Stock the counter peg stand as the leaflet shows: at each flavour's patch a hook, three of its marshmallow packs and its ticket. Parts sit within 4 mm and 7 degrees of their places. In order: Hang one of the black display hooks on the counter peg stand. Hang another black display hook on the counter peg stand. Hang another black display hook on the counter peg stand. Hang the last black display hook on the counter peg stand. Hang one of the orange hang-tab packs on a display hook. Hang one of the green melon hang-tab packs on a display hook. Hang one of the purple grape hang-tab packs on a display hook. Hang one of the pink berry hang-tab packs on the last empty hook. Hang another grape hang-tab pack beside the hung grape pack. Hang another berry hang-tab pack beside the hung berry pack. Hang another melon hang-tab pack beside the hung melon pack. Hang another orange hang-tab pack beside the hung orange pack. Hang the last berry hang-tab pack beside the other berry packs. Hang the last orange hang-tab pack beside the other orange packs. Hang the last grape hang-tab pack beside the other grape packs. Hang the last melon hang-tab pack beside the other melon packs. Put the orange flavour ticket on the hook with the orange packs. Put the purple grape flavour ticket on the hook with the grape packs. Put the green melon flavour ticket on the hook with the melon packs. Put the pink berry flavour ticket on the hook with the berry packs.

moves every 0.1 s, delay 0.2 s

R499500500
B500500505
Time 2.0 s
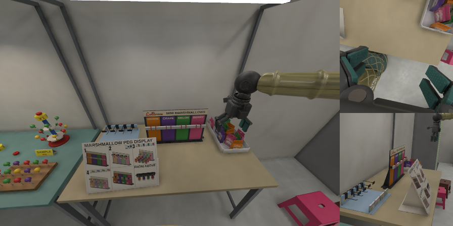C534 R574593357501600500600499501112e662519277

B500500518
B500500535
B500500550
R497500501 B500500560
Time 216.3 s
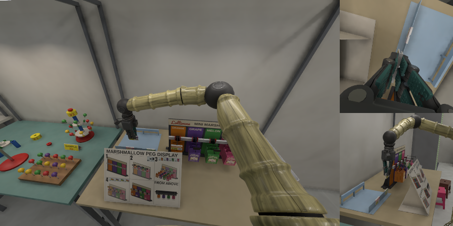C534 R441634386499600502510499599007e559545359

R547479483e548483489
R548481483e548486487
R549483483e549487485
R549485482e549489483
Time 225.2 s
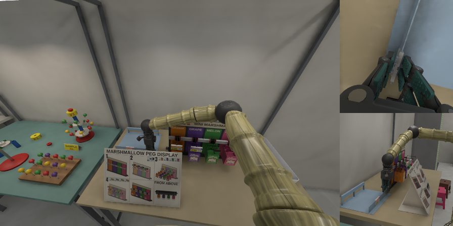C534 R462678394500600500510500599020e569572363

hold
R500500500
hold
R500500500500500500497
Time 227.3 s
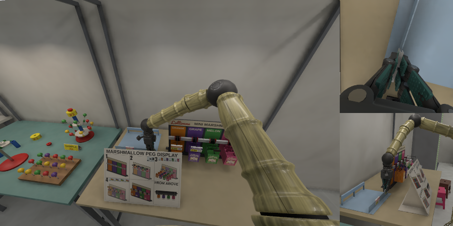C534 R462674394500600500510500599007e554545359

R506469494e513481494
R510462490e519475491
R515458484e523468487
R519456480500500500500e527466485
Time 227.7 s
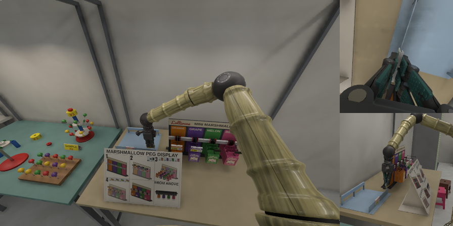C534 R464660391500600500510500600007e559535355

R522456478e530466483
R524457478e531467481
R527459479e533471480
R530460480e536473478
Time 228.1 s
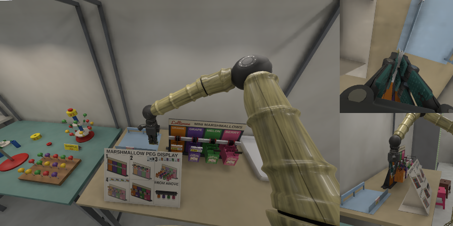C534 R474641383500600501510499599007e572520348

R534463483e539477477
R538466485500500500500e542480475
R542470485e545484474
R545475485e546488474
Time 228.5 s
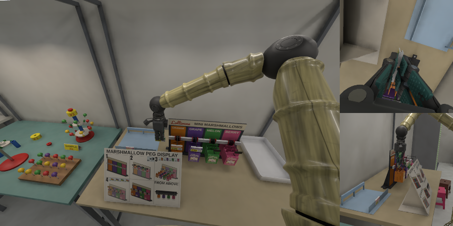C534 R488624375500600501510499599007e589509338

R547482485e546492474
R549488484e546495472
R551493483e547499471
R551495482e548503470
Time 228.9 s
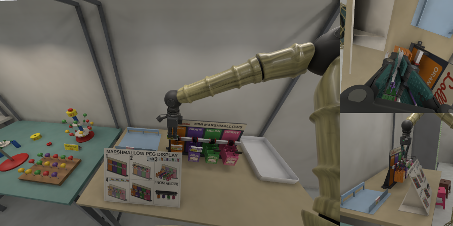C534 R509616369500600501510499599007e609505326

R550498482e546506469
R551500482e546508467
R551502482500500499500e546511465
R550503481e545514464
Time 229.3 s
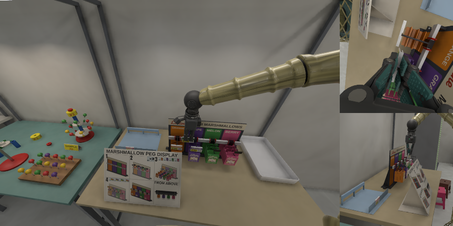C534 R531614361499600501510499599007e631507311

R551505481e545518462
R550506483e543520462
R547509486e539523464
R540510489e532523470
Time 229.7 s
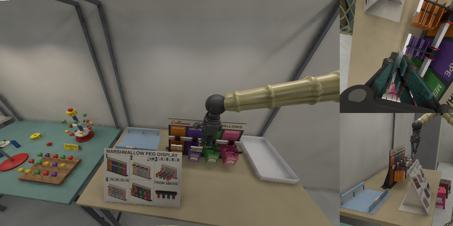C534 R553616353500600502510498599007e650515295

R529510494
R518510498500500499500
R508506500
hold
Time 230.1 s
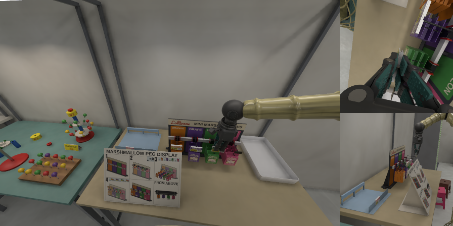C534 R566620350500600502510498599007e661524285

R500500500
hold
hold
hold
R501504507
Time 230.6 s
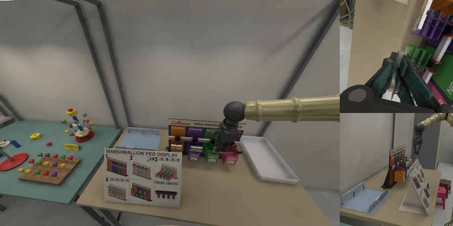C534 R567621350500600502510498599007e661524285

R502508514
R502509515
R501508512
R501507507
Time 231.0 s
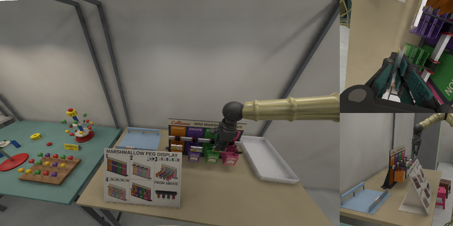C534 R568624355500600501510499599007e660524288

R500508503
R499509501
R499509501e500505505
R499509500e499505505
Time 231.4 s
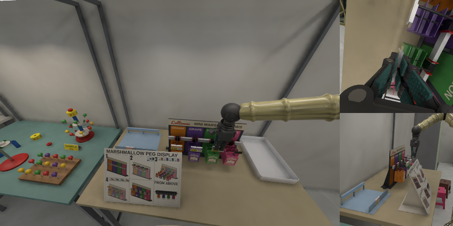C534 R568627357500600502510498599007e659524290

R499509500e499503504
R499506500e499502503
Re500501501
hold
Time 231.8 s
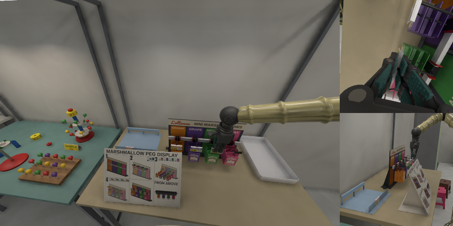C534 R568631357500600502510498599007e658526292

R500500500
hold
hold
R499499500500500500517
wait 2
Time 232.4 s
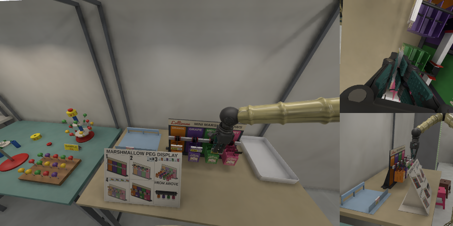C534 R568631357500600502510498599007e659526292

R500500500
R500496500
R499488500
R496482501
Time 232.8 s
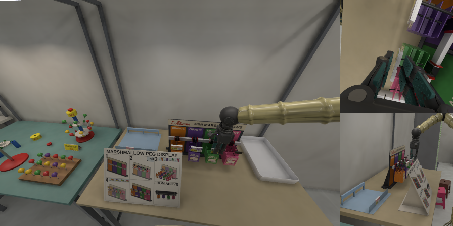C534 R568631357500600502510498599024e659526292

R491483502
R480486506e486488512
R466488511e474483525
R455491515e464480535
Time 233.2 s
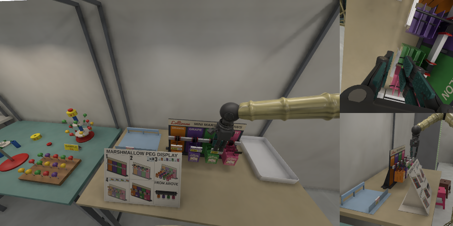C534 R565624358500600502510498599024e655522293

R450494516e459481538
R450497516e457485538
R450499515e457488536
R450500516e456492535
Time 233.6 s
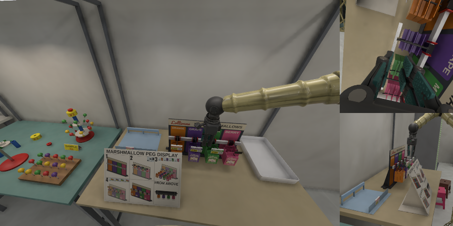C534 R546621364501600501510498599024e638513309

R449501516e456494533
R449502516500500500500e455496532
R450504515e455499530
R449507514500500501500e455501528
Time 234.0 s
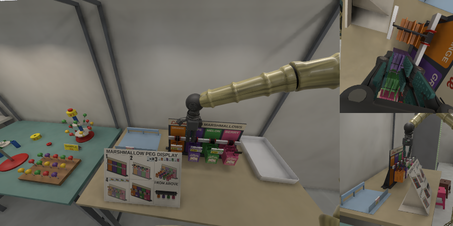C534 R524621371501600501510499599024e618510324

R449509514e454504527
R449511513e454506525
R451514512e455509524
R452516512e455511523
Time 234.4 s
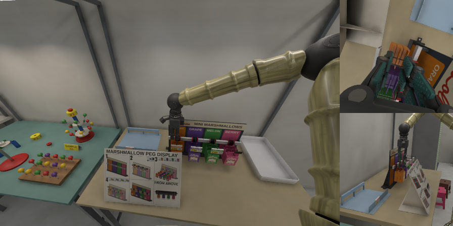C534 R501624377501600500510499600024e597511336

R453518512e454514522
R453520512e455516520
R453521513500500501500e455518518
R454522513e456520517
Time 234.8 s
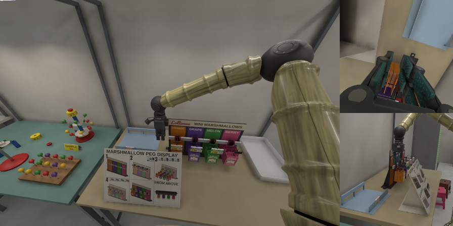C534 R480632382501600500510500600024e577517345

R455523513e456522515
R455524513e456523513
R455525513e456526512
R456525514e457527510
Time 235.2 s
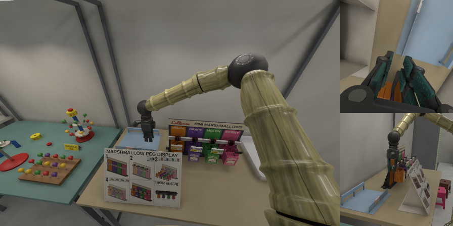C534 R460641387500600500510500600024e557526352

R456526514e457529508
R456527514e457532507
R457527514e458533505
R460528513
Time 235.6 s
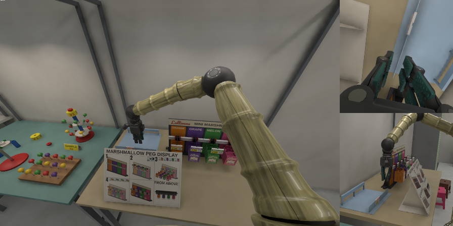C534 R440652392500600499510501600024e538539356

R465529512
R473525509
R484519506
R493512504
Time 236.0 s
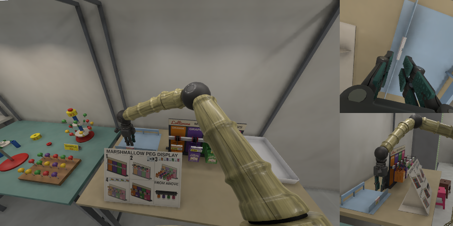C534 R423665397500600499510501600024e522553356

hold
R500500501500500500500
hold
hold
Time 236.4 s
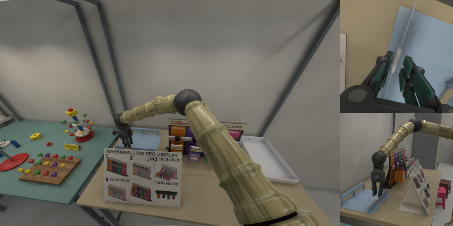C534 R420669398500600500510500600024e519556356

R501507500500500500496
R502513500e501510502
R501516499e500512502
R501516500e499510501
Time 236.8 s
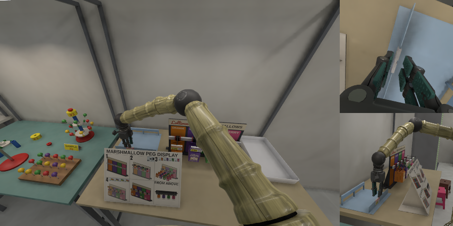C534 R420671398500600500510500600020e519558356

R500513500e498509501
R500510500
R500506500
R500502500
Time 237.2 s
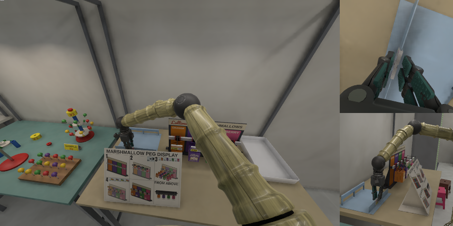C534 R420677398500600499510501600020e518562357

hold
R500499500500501500487
hold
hold
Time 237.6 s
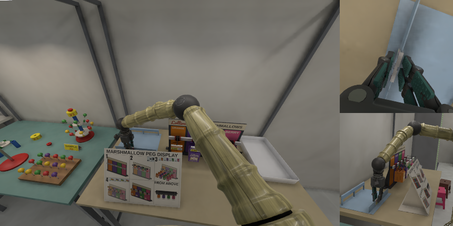C534 R420678398500600500510500599020e518562357

hold
R500494500
R500484500
R501477499
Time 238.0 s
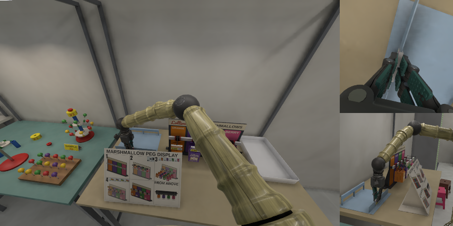C534 R420678398500600499511501599007e518562357

R501477499
R506477497e511484500
R514476494e520478500
R526472491e529471500
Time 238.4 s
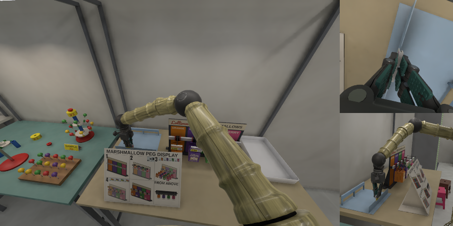C534 R421669398500600500511500599007e521555356

R536470488500500500500e537466499
R541470486e542465498
R543472485e543467496
R543473485e544468493
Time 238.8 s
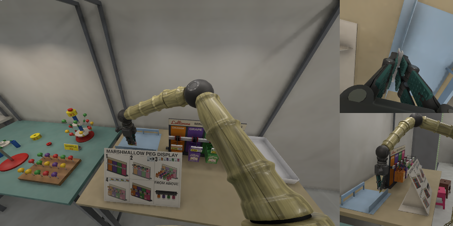C534 R433656394500600501511499599007e536540356

R544473485e544470491
R545473484e544472490
R545474484500499499500e544474488
R545475485e544475486
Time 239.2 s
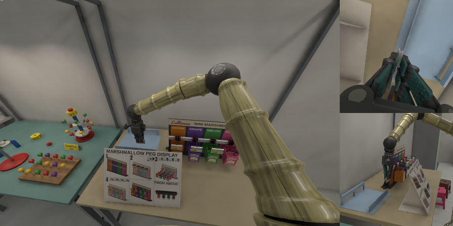C534 R452644387500600501511499599007e555526352

R545475484e545477484
R545474484e546478482
R546474484e546480480
R546475484e546481478
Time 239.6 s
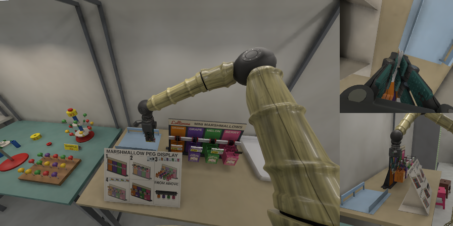C534 R472633381500600501510499600007e575515345

R546476484e546483476
R546477484e547486475
R546479484e546489474
R549483484500500500500e548492472
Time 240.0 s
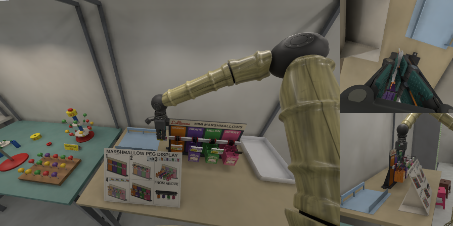C534 R492622374500600501510499599007e595508335

R551489484e548497471
R551494484e547501471
R551497485e547504470
R552498485e547507469
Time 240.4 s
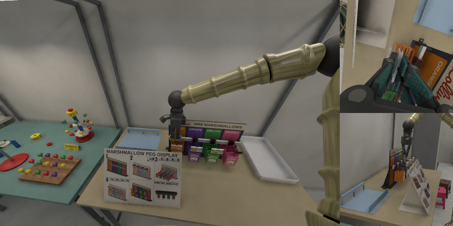C534 R513616367499600502510498599007e617506322

R552499485e546510467
R553500486e546512465
R553501485500500499500e545515463
R552501485e544518461
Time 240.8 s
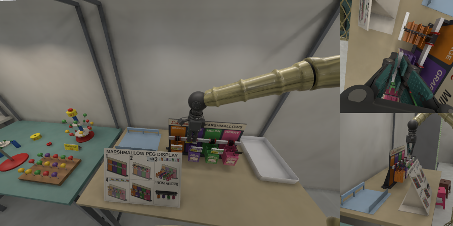C534 R535615361499600502510498599007e638510307

R552502486e543522459
R553502486e542525457
R552503486e540529457
R552504487e538533456
